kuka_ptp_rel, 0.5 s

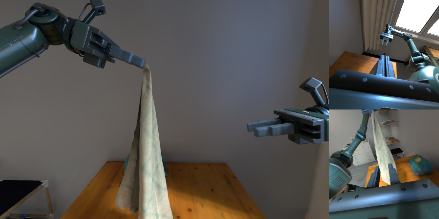R joints 136 72 -120 96 -4 65 -71, 436 -221 1159, 11 97 -20, 99 -11 1, 24. L joints 121 35 -73 69 -30 76 -35, 449 58 1316, -1 -93 -37, -100 1 1, 2. Torso joints 279. Base. Head 0 10. Camera 122 0 1264, 98 0 -18, 0 -100 0

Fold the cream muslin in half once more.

R: PTP_REL {A1 -8.58, A2 6.28, A3 -0.50, A4 5.82, A5 2.06, A6 -8.22, A7 -9.79}
L: PTP_REL {A1 5.63, A2 -2.42, A3 -1.88, A4 -6.80, A5 -3.78, A6 3.03, A7 4.64}
L: GRIP(2.9)
